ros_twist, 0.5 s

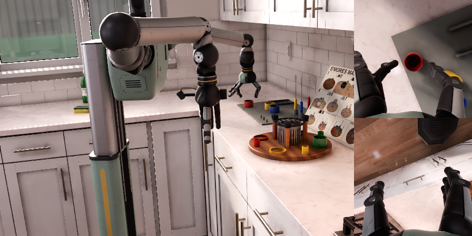R 338 -357 193, 0 0 -100, 0 100 0, 126, tips 0 -75 145, 23 74 147, 0 74 147, -23 74 147. L 463 691 77, 1 29 -96, 99 -14 -3, 65, tips 0 42 145, 23 -103 129, 0 -40 147, -23 -98 133. Base. Camera 455 -1612 573, -16 95 -26, 99 15 -7

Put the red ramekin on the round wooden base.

right_twist: {linear: {x: 0.000, y: 0.000, z: 0.000}, angular: {x: 0.00, y: 0.00, z: 0.00}}
right_gripper: {position: 0.126}
right_thumb: {thumb_x: 0.000, thumb_y: 0.000, thumb_z: 0.000}
right_index: {index_x: 0.000, index_y: 0.000, index_z: 0.000}
right_middle: {middle_x: 0.000, middle_y: 0.000, middle_z: 0.000}
right_ring: {ring_x: 0.000, ring_y: 0.000, ring_z: 0.000}
left_twist: {linear: {x: 0.001, y: -0.003, z: -0.044}, angular: {x: 0.00, y: 0.00, z: 0.00}}
left_gripper: {position: 0.065}
left_thumb: {thumb_x: 0.000, thumb_y: 0.000, thumb_z: 0.000}
left_index: {index_x: 0.000, index_y: 0.000, index_z: 0.000}
left_middle: {middle_x: 0.000, middle_y: 0.000, middle_z: 0.000}
left_ring: {ring_x: 0.000, ring_y: 0.000, ring_z: 0.000}
cmd_vel: {linear: {x: 0.000, y: 0.000}, angular: {z: 0.000}}
